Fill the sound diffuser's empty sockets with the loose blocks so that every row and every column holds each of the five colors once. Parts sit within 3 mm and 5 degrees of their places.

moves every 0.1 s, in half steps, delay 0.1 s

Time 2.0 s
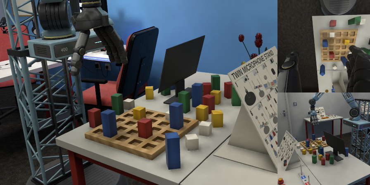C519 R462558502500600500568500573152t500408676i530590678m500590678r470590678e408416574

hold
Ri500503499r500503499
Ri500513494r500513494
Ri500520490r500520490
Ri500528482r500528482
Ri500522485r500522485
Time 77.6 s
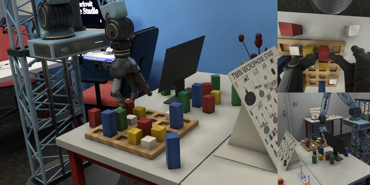C519 R480607543502600501563498578029t500473675i530595676m500526677r470608671e448429570

Rt500499500m500499500
Rm500501500
hold
Rt500500499
Rt500499500m500500499
Rt500497500m500502500
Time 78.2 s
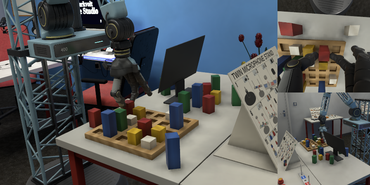C519 R480607543502600501563499578034t500471675i530595676m500528678r470608671e448429570

Rt500497500m500502500
hold
Ri500507497r500504497
R500494500i500517491r500508495
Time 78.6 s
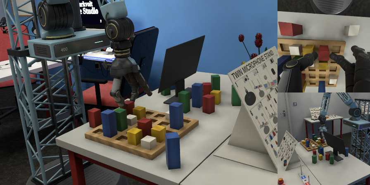C519 R480607543502600501563499578038t500468675i530595676m500530678r470608671e448429570

R500484500t500499500i500517490r500506495
R495476504t500496500i500515490m500504500r500512491
R484476509t500495500i500512491m500505500r500511491
R471480521500498500500i500512491r500510492
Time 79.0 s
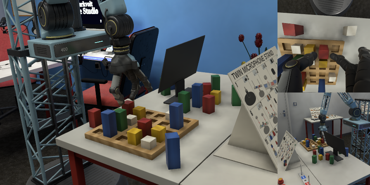C519 R480603544502600500562499578042t500466675i530614666m500532678r470617664e446427572

R457486536500496500500i500509493
R451492551501496502500
R457500563501494502500r500501499
R474508571501494502500i500501499
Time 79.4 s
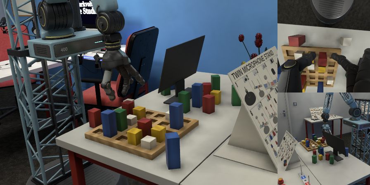C519 R471601552501600500560499580048t500463675i530624658m500535678r470624657e441423576

R498514574501494502500
R522518571501492502500
R538522564
R543524552501496502500
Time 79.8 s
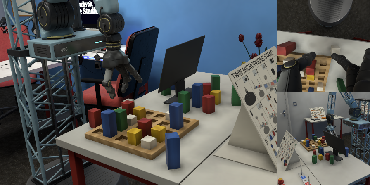C519 R471604568500600500556499583049t500463675i530624657m500535678r470625657e447422582

R541524538500496500500
R533522525
R519518515500498500500
R509514508
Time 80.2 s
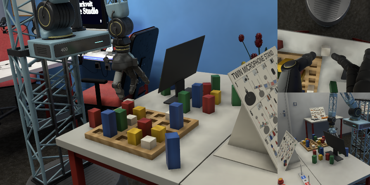C519 R479609575500600500554500584049t500463675i530625657m500535678r470625657e459426587

hold
hold
hold
hold
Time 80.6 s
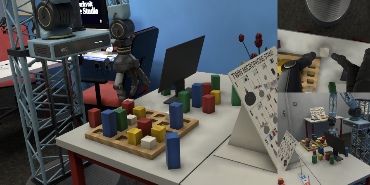C519 R480610576500600500554500584049t500463675i530625657m500535678r470625657e461427587

R502516499500502500500
R502530501500506500500t500501500m500499500
R502534501t500504500m500496500
R500526500
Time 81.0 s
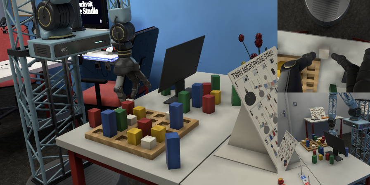C519 R480615576500600500556500583048t500463675i530625657m500535678r470625657e464430586

R498518501t500504500m500496500
R500510500t500504500m500496500
R500504500t500504500m500496500
Rt500504500m500496500
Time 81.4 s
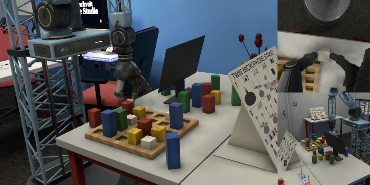C519 R480618576500600500556500583039t500468675i530625657m500530678r470625657e468434584

Rt500504500m500496500
R500496500t500504500m500496500
R500482500i500499500m500495499r500499501
R499462496t500511497i500496503m500481494r500495504
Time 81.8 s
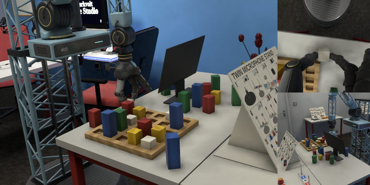C519 R480617576500600500556500583033t500471676i530624657m500527678r470625657e468434584

R492438481t500519493i500493506m500469487r500493506
R488422460502502499500t500521492i500492506m500467486r500493506e411444510
R485424438504502501500t500523491i500492506m500466485r500492506e409452503
R487434422507502502500i500492506r500492506e419468489
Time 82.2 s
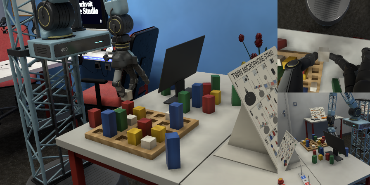C519 R479604570500600501557499582029t500472675i530617663m500525677r470618663e455424587

R493446410507504502500t500522492i500492505r500492506
R502456403507504502500i500492505r500492505
R518468400509504501500i500492505r500492505
R535482402509506501500i500492505r500494504
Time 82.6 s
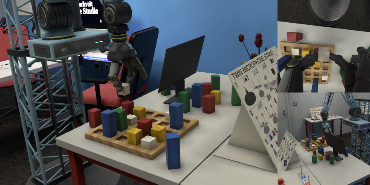C519 R478592551499600506558496581029t500472675i530607669m500525677r470608670e441419583

R552498409509506501500i500492505r500493504
R565514419506504500500i500491504
R571534432504504501500i500494503r500498501
R570550447504504501500i500495502r500498501
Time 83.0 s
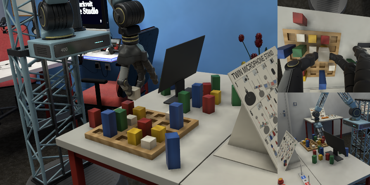C519 R490593532499599512561491578029t500472675i530598675m500525677r470601674e442427570

R558564463504502499500e552564451
R539568478
R520556490
R508540498
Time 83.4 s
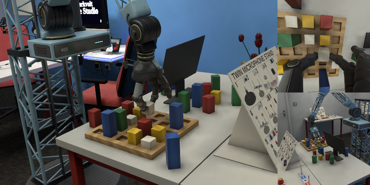C519 R501607525498599515563489577029t500472675i530595676m500525677r470600675e453441559

R500520500
hold
hold
R501498502
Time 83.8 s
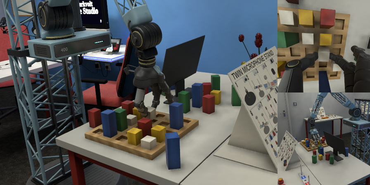C519 R501610525499599515562489577029t500472675i530595676m500525677r470600675e455444557

hold
hold
R504506501
R510510499499502498500
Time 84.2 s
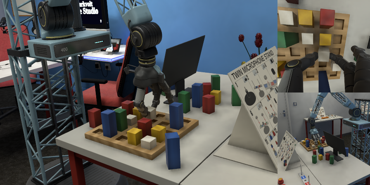C519 R501610525499599514562489577029t500472675i530595676m500525677r470600675e455444557

R508512500
R502508499
R499506498
R501504496
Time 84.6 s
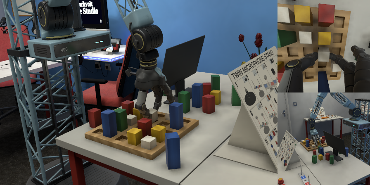C519 R503613525500599514563489577029t500472675i530595676m500525677r470600675e456446556

R500502494
R500502492
R499504496494500500500
R501508502487500498500
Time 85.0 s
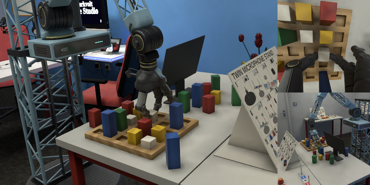C519 R503613524500599514563489577029t500473675i530595676m500525677r470600675e456447555

R500510508483500499500r500498500
R499512509483500499500
R500510508487500498500r500498501
R500508506491500499500r500497501
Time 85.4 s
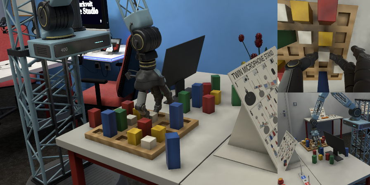C519 R503615525501600503563497578029t500473675i530595676m500525677r470597675e461444561

hold
R501502502498500501500
hold
hold
